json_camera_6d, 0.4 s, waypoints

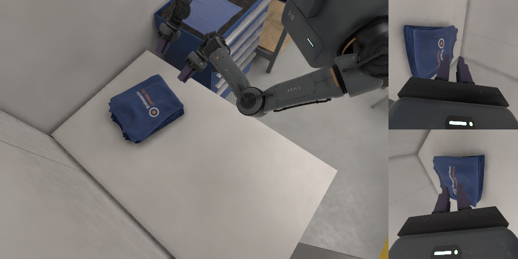R -166 -390 1012, -51 66 55, 64 -14 76, 20. L -54 -237 945, -67 68 32, -47 -5 -88, 21. Base. Camera 1029, -5 -40 -91
{"right": {"position": [-0.166, -0.390, 1.012], "rotation": [-0.579, -0.735, 0.354, 0.637, -0.137, 0.758], "gripper": 0.020}, "left": {"position": [-0.054, -0.237, 0.945], "rotation": [0.578, 0.735, -0.354, -0.471, -0.054, -0.881], "gripper": 0.021}, "base": [0.000, 0.000, 0.000]}

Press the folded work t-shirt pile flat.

{"right": {"position": [-0.169, -0.416, 0.953], "rotation": [-0.579, -0.735, 0.354, 0.637, -0.137, 0.758], "gripper": 0.020}, "left": {"position": [-0.057, -0.262, 0.886], "rotation": [0.578, 0.735, -0.354, -0.471, -0.054, -0.881], "gripper": 0.021}, "base": [0.000, 0.000, 0.000]}
